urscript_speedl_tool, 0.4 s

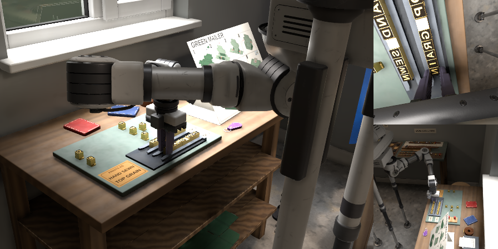R -44 572 1021, 0 100 0, 76 0 -65, 17. Base. Camera 618, 1 44 90, 100 -3 0

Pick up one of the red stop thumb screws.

speedl(in_tool([0.003, -0.001, -0.017, 0.00, 0.00, -0.02]), a=5)
rq_move(190)
set_base([0.000, 0.000, 0.000])
